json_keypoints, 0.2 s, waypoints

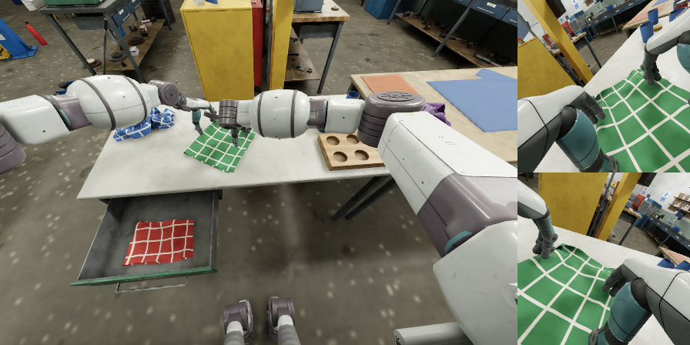R 787 21 846, 4 7 -100, 88 -48 0, 80, tips 21 8 153, 30 108 155, 6 108 155. L 868 186 857, -5 -7 -100, -81 58 0, 80, tips 22 -8 153, 29 -108 154, 6 -108 154. Base. Camera 180 -7 1443, 55 -5 -84, -9 -100 0
{"right": {"points": [781.4, 12.6, 965.9, 743.0, 45.2, 846.1, 830.5, -3.1, 846.5], "thumb": [21.3, 7.6, 153.1], "index": [29.6, 108.0, 154.8], "middle": [6.0, 108.1, 154.5]}, "left": {"points": [873.9, 194.3, 977.0, 827.1, 215.4, 857.6, 908.3, 157.5, 857.2], "thumb": [21.8, -8.2, 153.1], "index": [29.3, -108.4, 154.4], "middle": [6.0, -108.2, 154.2]}, "base": [0.0, 0.0, 0.000]}

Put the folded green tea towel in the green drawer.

{"right": {"points": [780.6, 13.8, 963.6, 742.1, 46.5, 843.8, 829.9, -1.8, 844.2], "thumb": [21.4, 7.7, 153.1], "index": [29.6, 107.9, 154.9], "middle": [5.9, 108.6, 154.5]}, "left": {"points": [882.5, 192.1, 964.1, 836.0, 212.8, 844.5, 917.8, 155.6, 844.5], "thumb": [21.8, -7.8, 153.1], "index": [29.3, -108.2, 154.4], "middle": [6.1, -108.0, 154.2]}, "base": [0.0, -0.2, 0.000]}
